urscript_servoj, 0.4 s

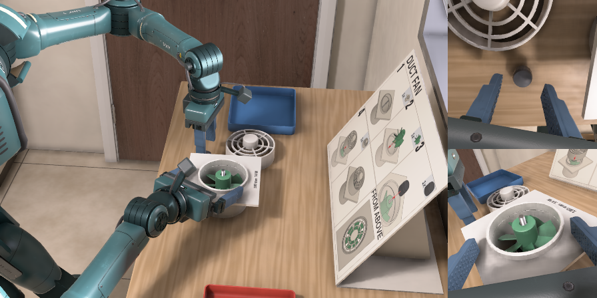R joints 44 33 -60 109 -135 28 10, 503 38 79, 52 81 -28, 84 -54 0, 110. L joints 81 44 -81 97 -97 93 33, 483 206 48, 1 0 -100, -33 -94 -1, 48. Torso joints 370. Base. Camera 546 -974 941, -2 79 -61, 100 3 1
servoj([0.7707, 0.5790, -1.0548, 1.9035, -2.3573, 0.4946, 0.1749]) # right
rq_move(0) # right
servoj([1.4120, 0.7693, -1.4184, 1.6958, -1.6860, 1.6242, 0.5803]) # left
rq_move(144) # left
set_torso([0.370])
set_base([0.000, 0.000, 0.0000])

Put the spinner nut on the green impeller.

servoj([0.7735, 0.5772, -1.0721, 1.8869, -2.3545, 0.5219, 0.1707]) # right
servoj([1.3638, 0.7631, -1.4402, 1.6785, -1.7262, 1.5723, 0.5713]) # left
set_base([0.000, 0.000, 0.0001])
